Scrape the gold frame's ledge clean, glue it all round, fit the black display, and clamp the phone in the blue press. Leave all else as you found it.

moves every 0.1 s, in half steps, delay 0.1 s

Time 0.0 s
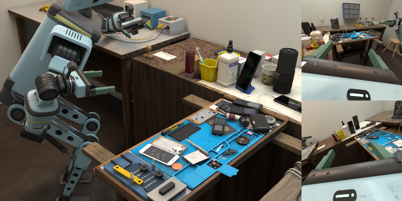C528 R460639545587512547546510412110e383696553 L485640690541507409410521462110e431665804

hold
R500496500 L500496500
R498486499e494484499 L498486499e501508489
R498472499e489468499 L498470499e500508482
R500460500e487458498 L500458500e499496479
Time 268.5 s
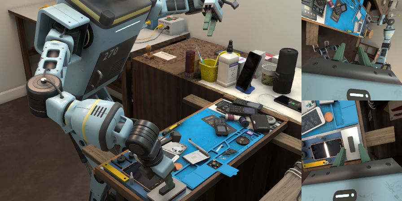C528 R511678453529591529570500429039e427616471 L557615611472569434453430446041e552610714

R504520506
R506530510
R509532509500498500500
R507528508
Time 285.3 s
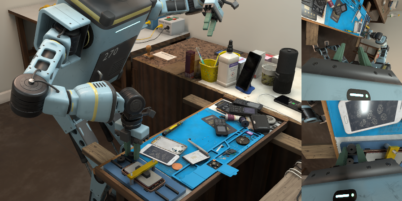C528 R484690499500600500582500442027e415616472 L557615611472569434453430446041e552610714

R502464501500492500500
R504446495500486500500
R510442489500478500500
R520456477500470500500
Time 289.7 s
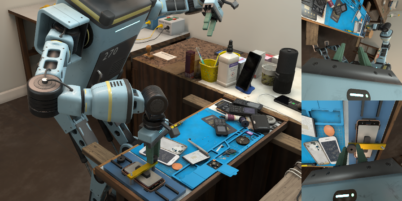C528 R502680483499600501449500414027e427616471 L557615612472569434453430446041e552610714

R504502493498614499500
R504502493496614498500
R504502493496612500500
R502502492497612501500e502500501
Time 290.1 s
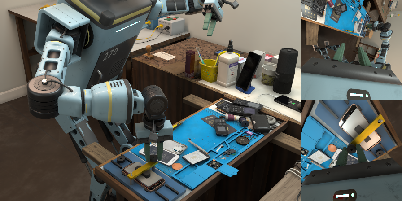C528 R502680483500600501401500489027e427617472 L557615612472569434453430446041e552610714

R501502494497612501500e500498500
R501502494497614501500
R501502494497614501500
R501502494497606501500
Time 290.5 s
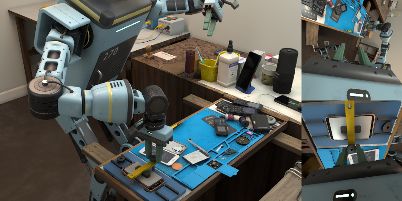C528 R503680483500600501424500565027e427618472 L557615611472569434453430446041e552610714

R499502493499566502500
R498500495500526500500
hold
hold
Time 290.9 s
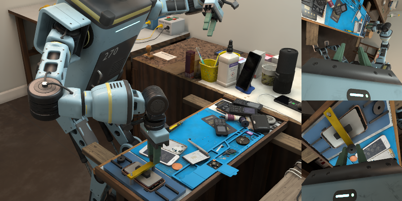C528 R503680483500600501456499590027e427619472 L557615611472569434453430446041e552610714

R498500495497456501509
R498500495498414499500e501490498
R500500496500396500500
R501500498500394500500
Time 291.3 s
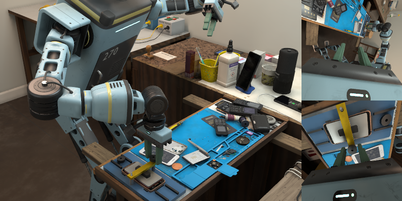C528 R502680482500600500425500566036e426618472 L557615611472569434453430446041e552610714

R502502501500394500500
R500500500501394498500
R500500500501394498500e499490497
R500500500501394498500
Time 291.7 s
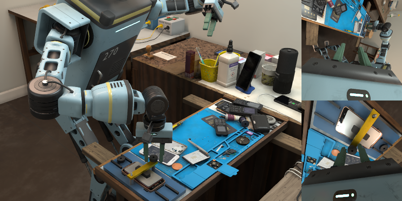C528 R503680482500600500400500493036e427618472 L557615611472569434453430446041e552610714

R499500502500394500500
R499500502500394500500
R500500500500394500500
R500500500500394500500
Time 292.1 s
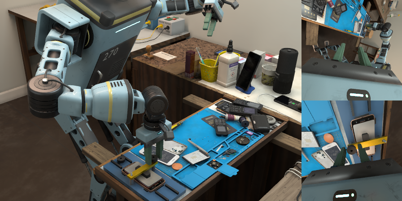C528 R503680482500600500435500424036e427617471 L557615611472569434453430446041e552610714

R500500500500396500500e501490498
R500500500503396499500
R501498498503394499500
R500500500500394500500
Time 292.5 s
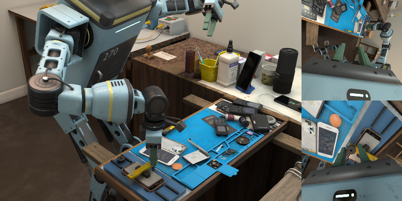C528 R503680482500600500506500400036e427615471 L557615611472569434453430446041e552610714

R500500500500394500500
R500500500501394498500
R500500500501394498500e503490499
R500500500500394500500
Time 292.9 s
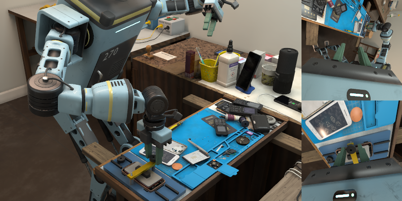C528 R503680482500600500575500434036e427615471 L557615611472569434453430446041e552610714

R500500500500396500500
R500502500502394501500
R498500499502394501500
R500500500500394500500
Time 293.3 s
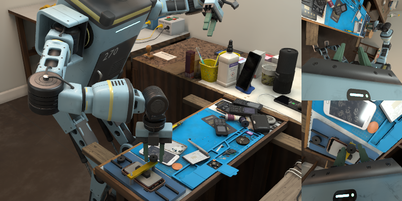C528 R503680482500600500600500506036e427614471 L557615611472569434453430446041e552610714

R500500500501394498500e503490499
R500500500501394498500
R501498498500394500500
R500500500500394500500
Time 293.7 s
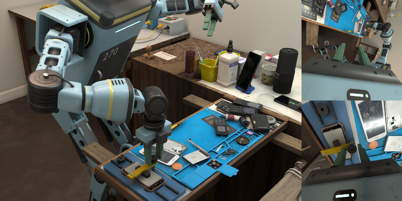C528 R503680482500600500566500575036e427613471 L557615611472569434453430446041e552610714

R500500500502396501500
R500500500502410501487
R500500500500480500500
R500500500498560499500e498496499
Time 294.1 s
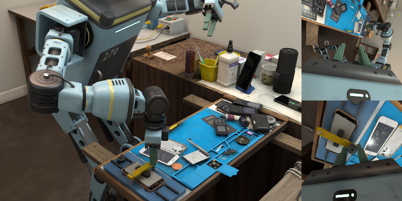C528 R503680482499600500506500600027e428613471 L557615611472569434453430446041e552610714

R499500497498600499500
R499500497499608502500
R499500497499606502495
R499500497497608501500
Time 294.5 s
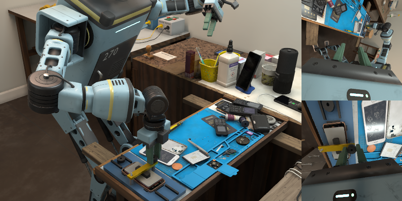C528 R503680482500600501569500573027e428613471 L557615611472569434453430446041e552610714

R499500497497606501500
R499500497497606501500e500498500
R501500498499606502500
R501500498499606502500
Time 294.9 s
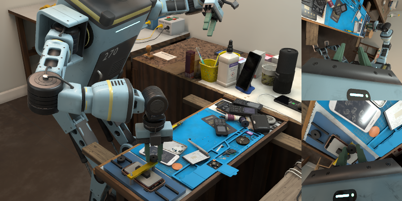C528 R503680482500600500600500503027e427614471 L557615611472569434453430446041e552610714

R501500498499606502500
R501500498497606501500
R501500498497606501500
R501498498499606502500e504498500
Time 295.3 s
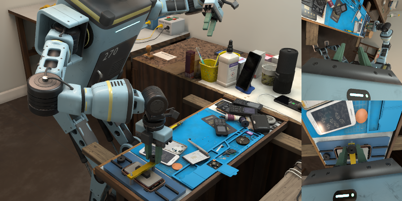C528 R502680482500600500573500432027e427615471 L557615611472569434453430446041e552610714

R501498498500606500500
R502498496498606499500
R502498496497606501500
R502498496497606501500
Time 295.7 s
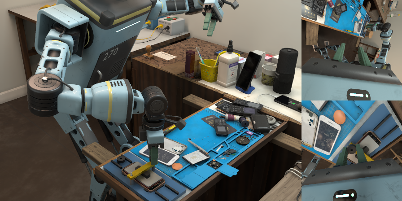C528 R502681482500600500504500400027e427615471 L557615611472569434453430446041e552610714

R502498496498606499500
R502498496498606499500e500498500
R502498496497606501500
R502498496497606501500
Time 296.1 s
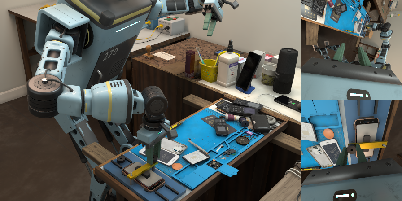C528 R502681483500600501432500426027e427616471 L557615611472569434453430446041e552610714

R502498496497606501500
R502498496497606501500
R502498496497606501500e500502500
R502498496499606502500
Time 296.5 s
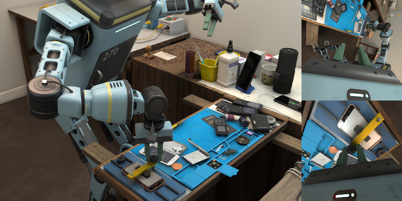C528 R502681483500600500400500496026e426618472 L557615611472569434453430446041e552610714

R500498496499606502500
R500498496497606501500
R500498496497606501500e500500500
R500498496499598502500
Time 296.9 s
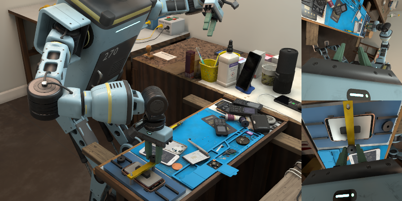C528 R503681482500600500426500567026e426619472 L557615611472569434453430446041e552610714

R500498496499564502500
hold
hold
hold
